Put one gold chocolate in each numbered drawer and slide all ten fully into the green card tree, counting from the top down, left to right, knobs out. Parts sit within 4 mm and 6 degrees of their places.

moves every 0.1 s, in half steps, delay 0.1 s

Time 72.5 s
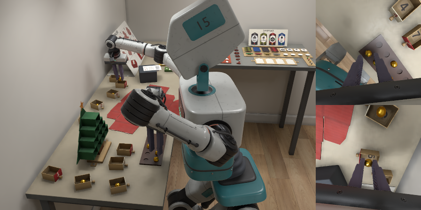C531 R436698670505597525402501519021e502643626 L492700493500600499421500562031e485604424

R499510502 L500510500
R498524506 L500522500
R499538510499500502500 L502536501503500499500
R501546511 L499544502
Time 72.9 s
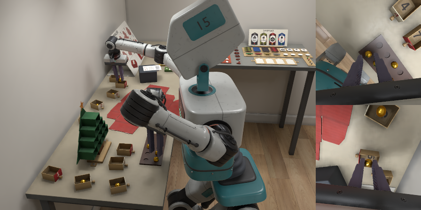C531 R436701671505597526402500519021e502644626 L492702493500600499421500562031e484605425

R503540509 L500538500
R502526507 L500526500
R501512504 L502514501
R499506502 L500506500
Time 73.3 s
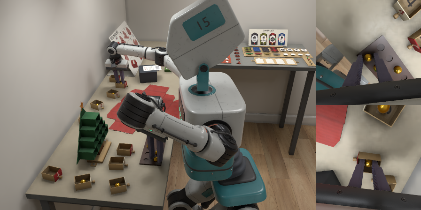C531 R436709673504597525402500519021e503647627 L492710493501600500421500562031e481608427

hold
hold
R500500500500500500507 L500498500500500500497
L500500500500500500496
L500500500
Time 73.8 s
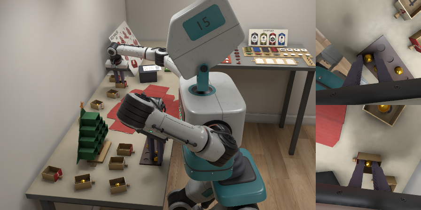C531 R436710673504597525402499519021e502648627 L492710493500600500421500562031e481608427

hold
L500500500500500500497
hold
L500500500500500500497
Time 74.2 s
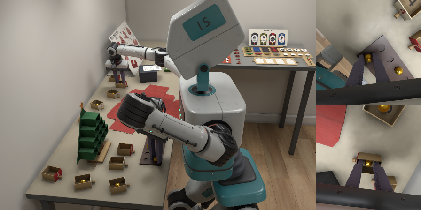C531 R436710673504597525402499519028e502648627 L492710493500600500421500562024e481608427

hold
R498498499 L500498500
R499492497 L500486500
R499484496 L498474499
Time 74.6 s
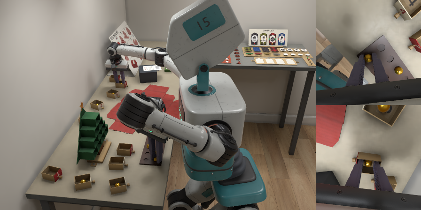C531 R436709673504597525402500519028e502648627 L492710493501600500421500562021e481608427

R499470496 L486466497500494500497
R500462494 L470466496500486500496
R501462492 L447468495500478500509e512492483
R503470492e504484499 L429470493498470499500
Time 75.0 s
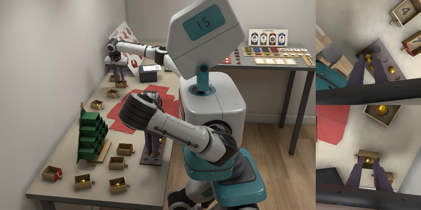C531 R436703672504597525402499519028e502646626 L487703493500600501417500556020e483607423

R498480493 L421474490498466499500
R496488492 L419478490499466502500
R497494495 L417482489499466502500
L420486488499466502500
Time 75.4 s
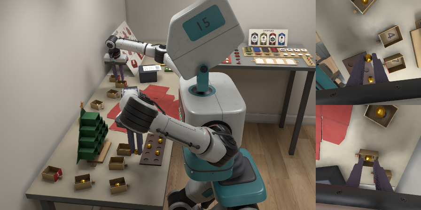C531 R436699670504597525402499519028e502643626 L470697491501600500406501534021e484607420

L424496487499466502500
L430506489499470502500e492506512
L449512493499478502500
L470512496499486502500
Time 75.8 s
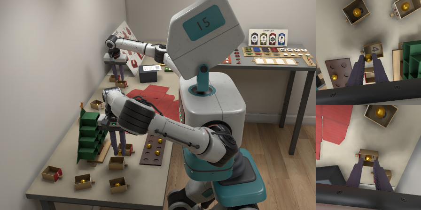C531 R436698670504597525402499519028e502643626 L454697488501600500401501510021e482609421

L485506499
L496502501500498500500
L500500500
hold
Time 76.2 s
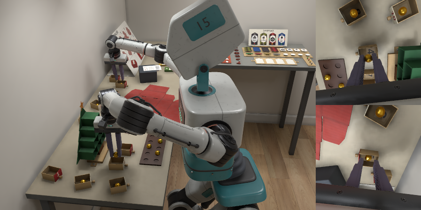C531 R436699670504597525402499519028e502643626 L452698488500600500400500506021e481610422

L500502500
L500512500
L501524498
L501540498
L500548500502500501500
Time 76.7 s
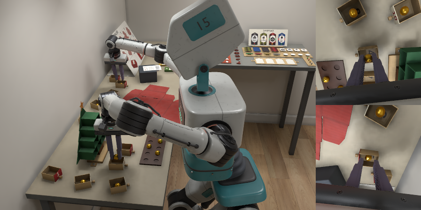C531 R436699670504597525402499519028e502643626 L452702487500600499400501506021e480611422

L500542500
L500530500
L499516502
L500506500500500500510
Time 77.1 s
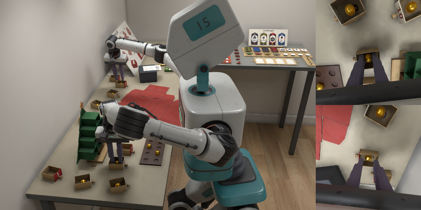C531 R436699670504597525402499519028e502643626 L451710487500600500400500506021e478615422

L500502500500500500507
hold
L500500500
R501500496500500500503 L500496500
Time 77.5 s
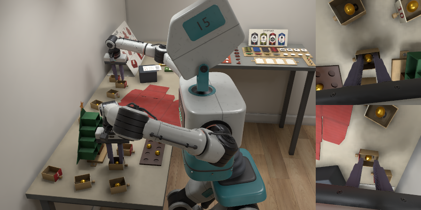C531 R436699670504597525402499519028e502643626 L452711488500600500400500506028e478615422

R506500483 L500482500
R512500466 L499466497
R521500437500498500500 L493452489
R530500411 L482448477
